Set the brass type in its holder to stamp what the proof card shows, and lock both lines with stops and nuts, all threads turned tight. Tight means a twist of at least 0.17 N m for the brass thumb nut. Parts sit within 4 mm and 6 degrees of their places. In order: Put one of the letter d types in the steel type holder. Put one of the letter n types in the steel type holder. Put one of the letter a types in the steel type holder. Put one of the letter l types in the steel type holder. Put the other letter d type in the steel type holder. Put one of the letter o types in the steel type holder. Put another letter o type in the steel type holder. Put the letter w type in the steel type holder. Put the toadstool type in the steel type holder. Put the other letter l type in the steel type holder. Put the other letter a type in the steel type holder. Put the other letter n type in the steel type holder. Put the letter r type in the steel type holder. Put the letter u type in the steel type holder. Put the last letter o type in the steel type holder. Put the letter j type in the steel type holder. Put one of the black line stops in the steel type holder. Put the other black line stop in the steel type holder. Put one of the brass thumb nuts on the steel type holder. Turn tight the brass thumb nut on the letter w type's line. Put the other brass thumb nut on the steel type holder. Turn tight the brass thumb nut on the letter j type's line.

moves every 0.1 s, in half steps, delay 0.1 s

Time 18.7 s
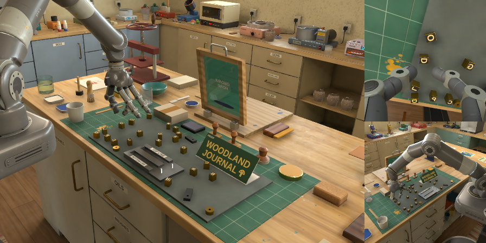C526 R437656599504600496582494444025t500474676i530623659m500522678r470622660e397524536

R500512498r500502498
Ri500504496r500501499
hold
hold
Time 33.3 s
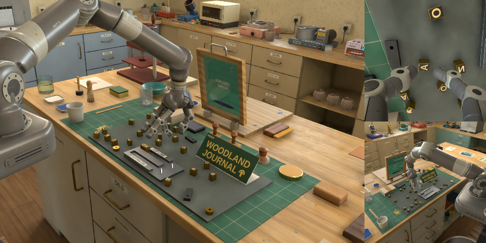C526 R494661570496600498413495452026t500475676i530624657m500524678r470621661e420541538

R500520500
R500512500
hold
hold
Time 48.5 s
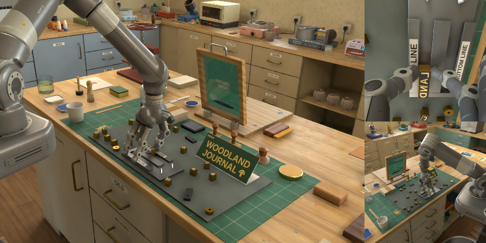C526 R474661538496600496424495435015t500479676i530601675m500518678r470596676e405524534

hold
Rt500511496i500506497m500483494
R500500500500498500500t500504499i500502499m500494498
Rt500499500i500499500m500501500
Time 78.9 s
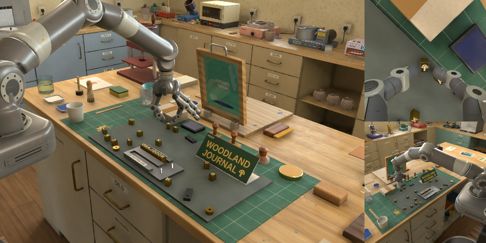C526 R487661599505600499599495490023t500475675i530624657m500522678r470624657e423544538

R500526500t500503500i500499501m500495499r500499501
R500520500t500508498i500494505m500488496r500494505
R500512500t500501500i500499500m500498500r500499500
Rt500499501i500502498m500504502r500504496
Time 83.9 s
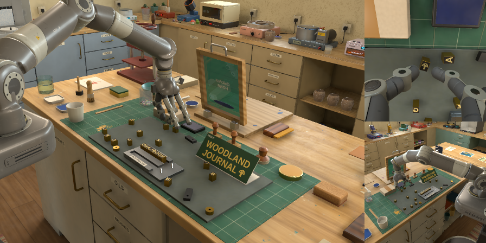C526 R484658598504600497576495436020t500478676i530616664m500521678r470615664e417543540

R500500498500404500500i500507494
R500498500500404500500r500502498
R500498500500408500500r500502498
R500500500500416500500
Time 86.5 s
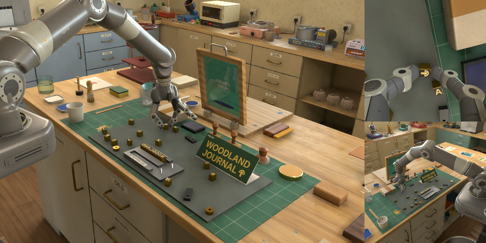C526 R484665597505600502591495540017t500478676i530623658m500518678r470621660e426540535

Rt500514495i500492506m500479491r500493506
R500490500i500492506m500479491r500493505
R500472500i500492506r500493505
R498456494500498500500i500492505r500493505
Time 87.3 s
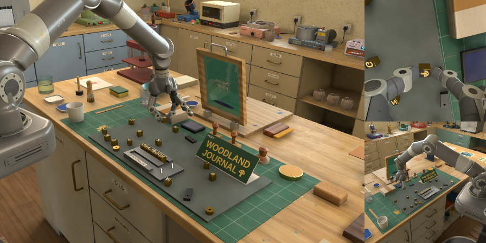C526 R480655589505600503589494544015t500479675i530604671m500517678r470606672e423526530

R445498385500484500500i500491504e477422453
R443498379498482502500i500493503r500498501
R441500377498482502500
R443500377498484502500r500496502
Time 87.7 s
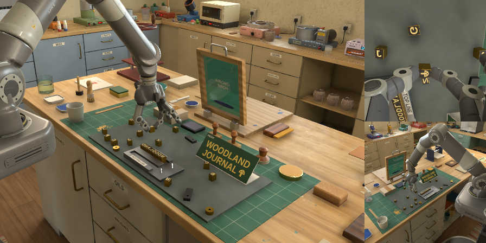C526 R468655563505600504583494556015t500479675i530595676m500517678r470605672e419509518

R443500379498484502500r500496502
R452502399496486500500
R466504428496490500500r500496502
R480512459498494502500
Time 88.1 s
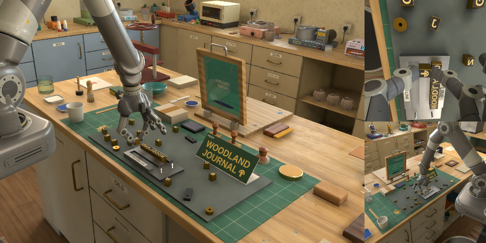C526 R458655542505600504577494564015t500479675i530595676m500517678r470601674e418500507

R493522484
R500522496r500497501
hold
hold
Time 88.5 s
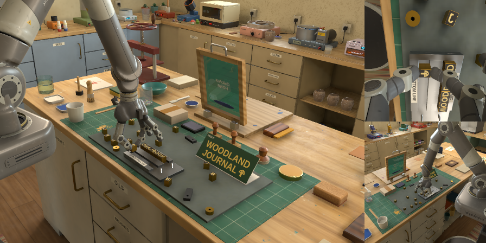C526 R457659539504600503576495565015t500479675i530595676m500517678r470597675e420501508

Rr500497501
hold
R502502502
R502504502
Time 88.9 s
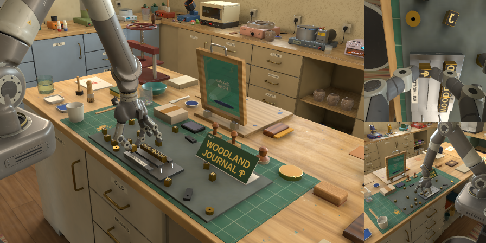C526 R457659539504600503576495565015t500479675i530595676m500517678r470595676e420501508

R500506500500498500500
R500508500
R500508500
R500510502
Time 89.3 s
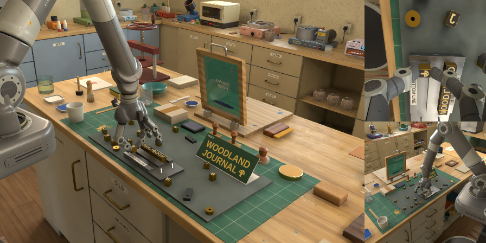C526 R457660540504600503575495566015t500479675i530595676m500517678r470595676e421503509

R498508502
R498504502
R498500502
hold
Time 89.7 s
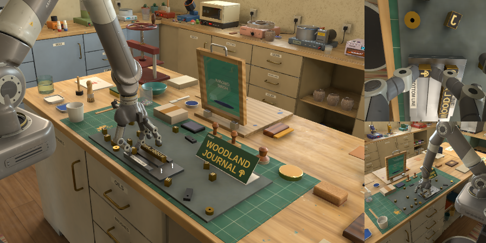C526 R456662540504600503575495566015t500479675i530595676m500517678r470595676e422503510

hold
Rt500510496m500484494
R500498500t500503499m500495498
Rt500499500m500501500
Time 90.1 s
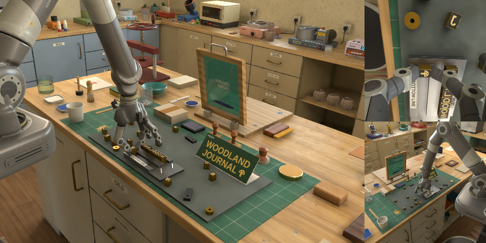C526 R456662540504600503575495565016t500478675i530595676m500518678r470595676e422503510

R500496500t500498500m500502500
R500488500t500497500m500503500
R498480502500504500500
R489484515500516500500i500504498m500503500r500504498
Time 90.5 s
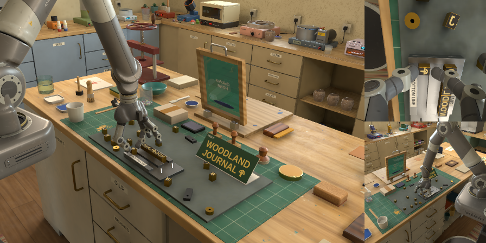C526 R456659540504600503576495565022t500476675i530595676m500521678r470595676e420502509

R476492529500532500500i500515492r500515492
R463498550498552500500i500517491m500502500r500520489
R452500565498570500500t500499500i500520487r500520488
R444502573500580498500i500516489r500515489
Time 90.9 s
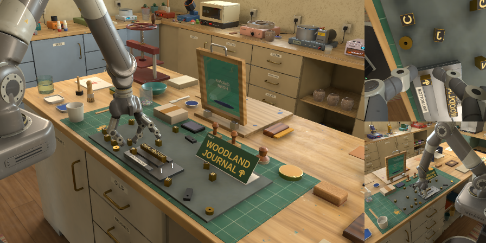C526 R449658550504600501595496532025t500475675i530612667m500523678r470614666e408504517

R440500575500584498500i500512491r500510492
R438500578500586500500r500506494
R437502584500592500500i500502498
R435502588500596498500r500502498
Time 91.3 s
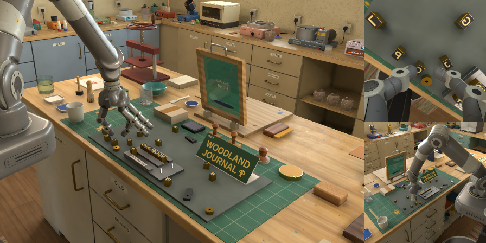C526 R436658568504600498594495465026t500474675i530624658m500523678r470623658e386512528

R435500588500594498500i500501499
R440500579500586500500i500503497
R459500554502560500500
R479502527502532500500
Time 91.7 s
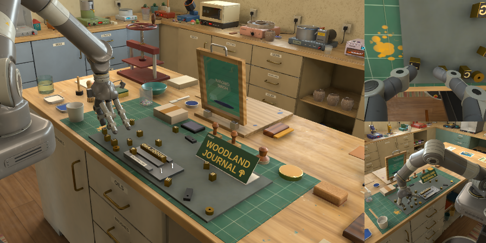C526 R423658584503600495557494418026t500474675i530622659m500523678r470624657e369524534

R492500508502514500500
hold
R502500500500498500500i500504496
hold
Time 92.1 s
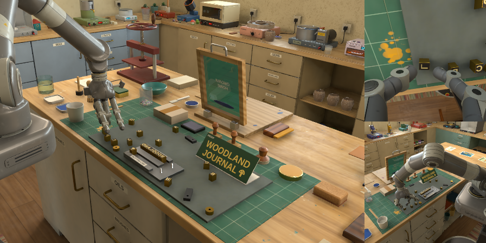C526 R422658586503600495551495414026t500474675i530622659m500523678r470624657e368525534

hold
R500510498500498500500
R500520498
R500526500500498502500
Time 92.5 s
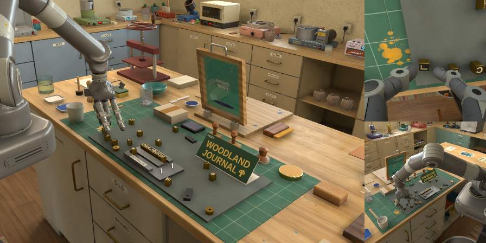C526 R422661585503600495552494415026t500474675i530622659m500523678r470624657e369526535

R500524500
R500518500
R500512500
hold
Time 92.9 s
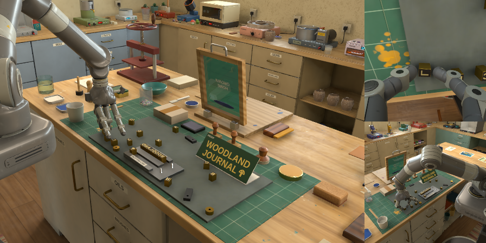C526 R422665586502600495553495415026t500474675i530622659m500523678r470624657e370529537

hold
hold
Rt500503500i500503498m500496500
Rt500504500m500495500
hold
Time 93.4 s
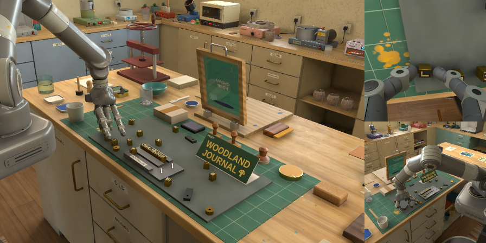C526 R422665586502600495553495415023t500475675i530623658m500522678r470624657e370529537

Rt500504500m500495500
Rt500499500m500499499
Rt500505498i500497503m500491496r500497503
Rt500510496i500493506m500483493r500493506
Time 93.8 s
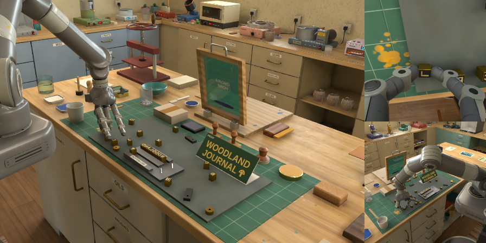C526 R422665586502600495553495415018t500477676i530624657m500518678r470624657e370528537

Rt500514495i500493506m500479492r500493506
R500496498i500492506m500481492r500492506
R500480498i500492506m500481492r500492506
R502462498500498500500i500492506r500492506
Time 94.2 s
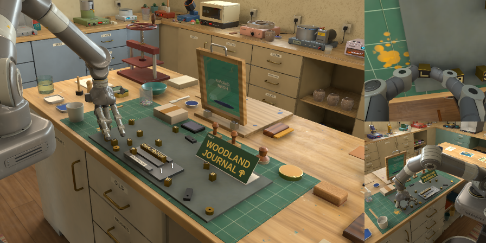C526 R422663585502600495553495415015t500478675i530615665m500517677r470615665e370527536

R506454494500492500500t500513495i500492505r500492505
R515456483500482500500i500492505r500492505
R536474456500456500500i500492505r500492505
R556492429500428500500i500492505r500492505
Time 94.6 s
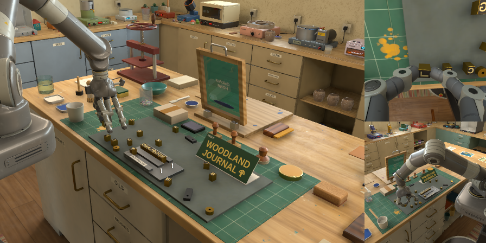C526 R426655581503600496567495426015t500478675i530605671m500517677r470605671e373519531

R569498412500412500500i500493504r500492504
R573498408500408500500
R569498408498408500500
R567498412498410500500i500498501r500496501
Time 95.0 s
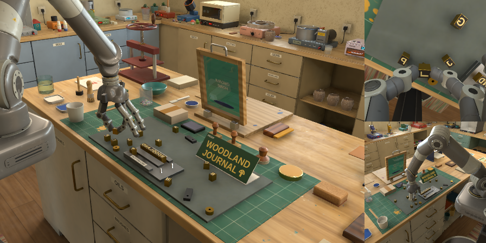C526 R441655561505600499599495486015t500478675i530599675m500517677r470597675e393507523

R565500416498414502500
R562500420500420502500
R558498423500424500500
R548500435500436500500
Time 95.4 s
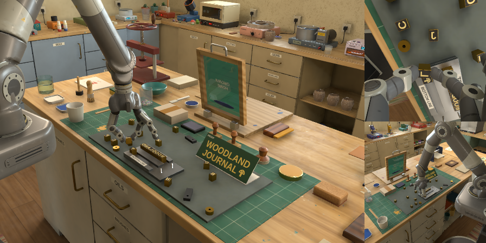C526 R455655543505600502588495547015t500478675i530598675m500517677r470594676e413500511

R537504452498452500500
R523514475498474500500
R508524492
R500520498
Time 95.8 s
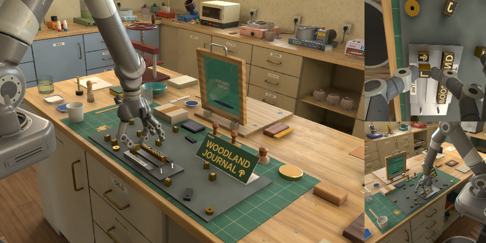C526 R460658537504600503575496566015t500478675i530598676m500517677r470594676e421501507

R500508500500500500500
R500498500
hold
hold
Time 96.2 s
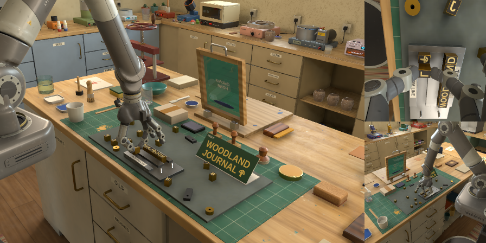C526 R460659537504600503575496566015t500478675i530598676m500517677r470594676e422501507

R498502500
R498504500500498498500
R498506500
R498508500
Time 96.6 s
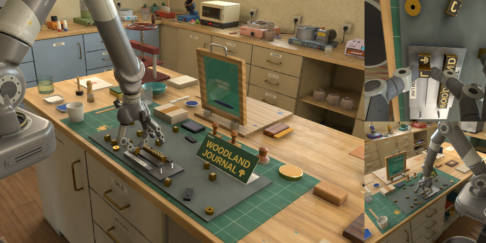C526 R460660537505600502574495567015t500478675i530598676m500517677r470594676e422502508

R498508500
R500508500
R498506502
R496502504
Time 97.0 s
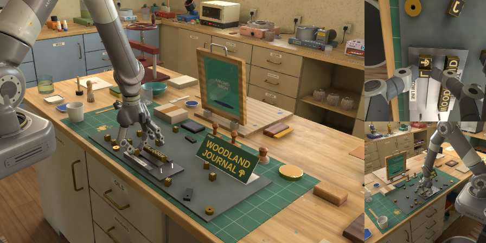C526 R459661537505600502574495567015t500478675i530598676m500517677r470594676e423503509

R496500504
hold
hold
Rt500508497m500489496
Rt500501500m500498500
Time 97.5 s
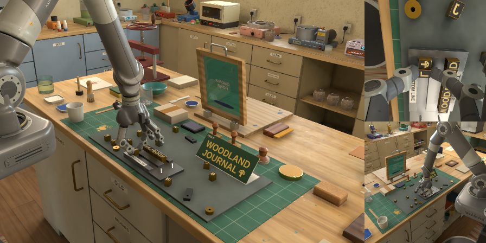C526 R459661537505600502575495567015t500478675i530598676m500517677r470594676e422503509

Rt500499500m500501500
R500496500t500497500m500502500
R500486500m500502499
R500476500
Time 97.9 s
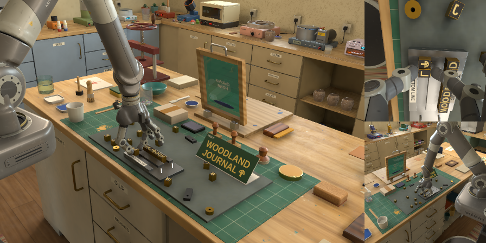C526 R459660537505600503575495566020t500476675i530598676m500519678r470594676e422502508

R502478504500504500500i500511494m500503500r500512494
R509486514500514500500i500516490r500517491
R529496544500536500500i500516490m500503501r500521488
R548500573500560500500t500499501i500514490r500515490
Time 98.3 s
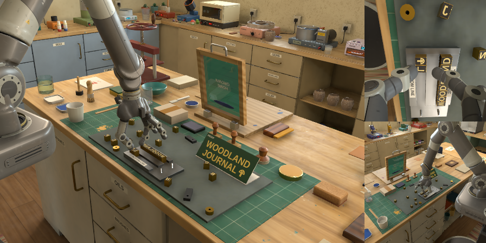C526 R462657542505600502583495556023t500475675i530611668m500522678r470609668e419502510

R563502597500578500500i500512490r500512492
R572500610500588500500i500509492r500509493
R574500614502592500500i500506495r500506495
R572500612502592498500r500503497
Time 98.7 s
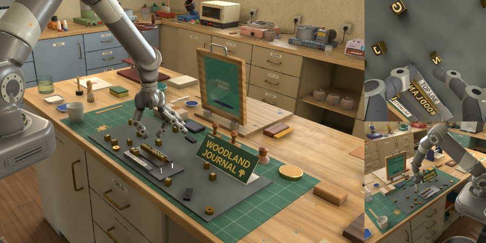C526 R477657565504600499600496494026t500474676i530623658m500523678r470621660e415518527

R570500604502584498500r500505496
R564500599502578498500r500505496
R555500583502568498500
R544500566502552498500
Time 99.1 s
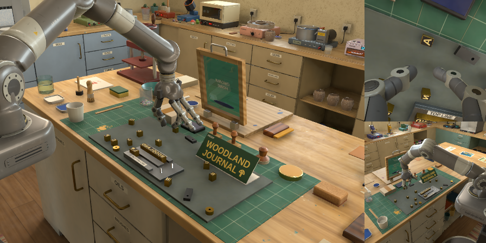C526 R490657586503600495579495439026t500474676i530625657m500523678r470624657e418540538

R528502540502532498500
R513506517502514498500
R504506504
hold
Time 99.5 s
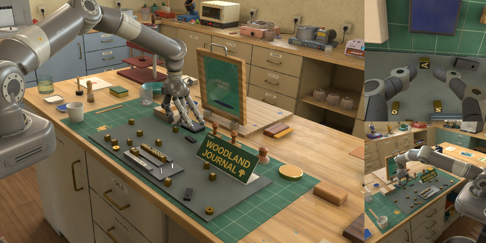C526 R494658591504600495568494427026t500474676i530625657m500523678r470623658e421547540

R500500500502500500500
R500500500
hold
R500506498
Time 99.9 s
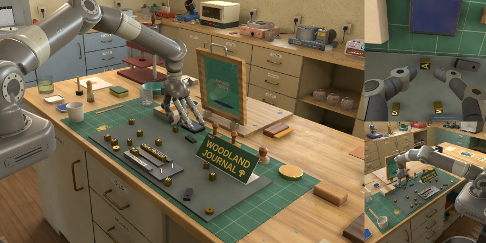C526 R494658591504600496568495427026t500474676i530625657m500523678r470623658e421547540

R502516498
R502526498
R502528500
R502522500
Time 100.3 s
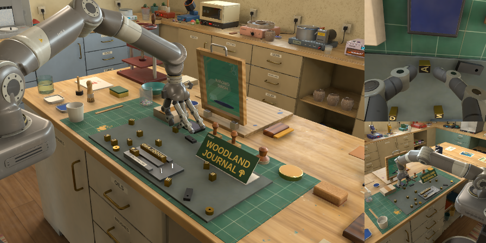C526 R494663591503600496568495427026t500474676i530625657m500523678r470623658e422550540

R500514500
hold
R500502500
hold
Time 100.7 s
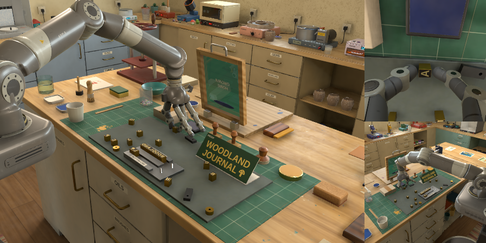C526 R495665591504600496568495427026t500474676i530625657m500523678r470623658e422551541

hold
Rt500502500m500499500
Rt500506500m500495500
hold
Rt500506500m500495500
Rt500501500m500499500
Rt500506498i500498501m500491497r500499500
